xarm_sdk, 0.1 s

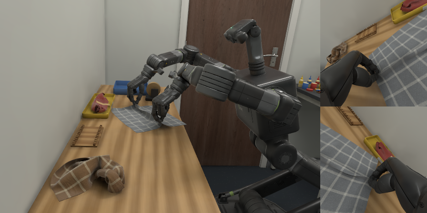R 623 -184 838, 2 3 -100, 93 35 3, 0, tips 18 41 123, 18 54 126, 7 47 123, -10 43 56, -22 42 51. L 520 48 839, 3 -1 -100, -93 -37 -2, 0, tips 14 -40 123, 23 -52 126, 6 -52 124, -10 -43 56, -22 -42 51. Base. Camera 627 1052 1231, -10 -94 -32, -99 9 6
right.set_servo_cartesian([623.3, -184.3, 837.8, 178.3, -1.0, 110.8])
right.set_gripper_position(0)
right.move_thumb(18.2, 41.1, 123.0)
right.move_index(17.6, 54.4, 125.6)
right.move_middle(6.6, 47.1, 122.6)
right.move_ring(-10.2, 43.1, 55.8)
right.move_little(-22.0, 41.8, 50.9)
left.set_servo_cartesian([519.6, 48.4, 839.2, -178.7, -0.9, -68.1])
left.set_gripper_position(0)
left.move_thumb(14.4, -40.3, 123.4)
left.move_index(22.8, -52.2, 125.7)
left.move_middle(6.1, -52.1, 124.4)
left.move_ring(-10.0, -43.1, 55.6)
left.move_little(-21.8, -41.6, 51.0)
base.move(0.0, 0.0, 0.0)

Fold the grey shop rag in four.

right.set_servo_cartesian([622.3, -184.3, 845.4, 178.3, -1.0, 110.8])
right.move_thumb(19.0, 67.8, 109.7)
right.move_index(19.4, 37.1, 117.8)
right.move_middle(4.6, 38.8, 117.4)
right.move_ring(-10.7, 42.6, 56.3)
right.move_little(-21.6, 41.6, 51.2)
left.set_servo_cartesian([519.6, 48.6, 847.1, -178.2, -1.0, -68.1])
left.move_thumb(17.2, -60.3, 115.0)
left.move_index(20.6, -40.7, 121.0)
left.move_middle(5.8, -43.6, 120.0)
left.move_ring(-10.5, -42.6, 55.8)
left.move_little(-21.4, -41.6, 51.0)
